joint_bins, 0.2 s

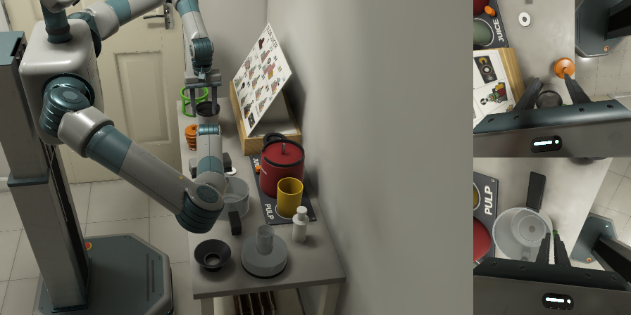R joints 65 39 -90 124 -115 88 -12, 452 -152 61, 0 0 -100, -99 -13 0, 10. L joints 98 46 -115 128 -97 72 -6, 467 219 159, 0 0 -100, -100 -4 0, 64. Torso joints 741. Base. Camera 354 -1388 1242, 11 77 -63, 99 -14 0

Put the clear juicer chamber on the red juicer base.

128 128 128 128 128 128 128 1 128 128 128 128 128 128 128 127 128 128 128 128
